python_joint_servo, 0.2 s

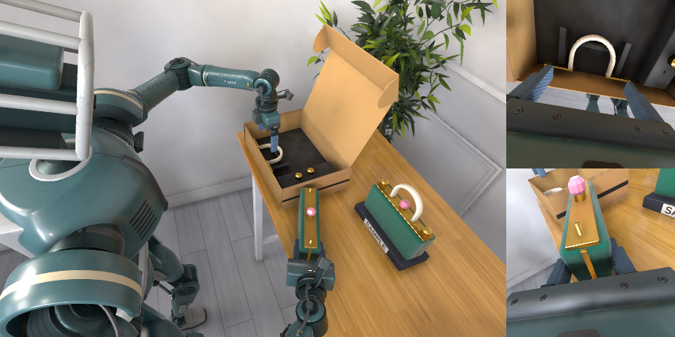R joints 43 48 -66 96 -51 27 -77, 494 -68 53, 32 90 -30, 94 -33 0, 52. L joints 75 59 -72 98 -97 95 45, 473 318 116, 2 -1 -100, 14 -99 1, 110. Torso joints 486. Base. Camera 285 -415 777, 12 67 -73, 98 -21 -2
right.servo_j([0.751, 0.844, -1.154, 1.683, -0.885, 0.469, -1.341])
right.gripper.move(0.052)
left.servo_j([1.315, 1.033, -1.253, 1.714, -1.689, 1.665, 0.793])
left.gripper.move(0.110)
torso.move(0.486)
base.move(0.000, 0.000, 0.000)

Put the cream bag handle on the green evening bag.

right.servo_j([0.753, 0.841, -1.162, 1.680, -0.890, 0.473, -1.336])
right.gripper.move(0.042)
left.servo_j([1.311, 1.039, -1.254, 1.709, -1.693, 1.663, 0.786])
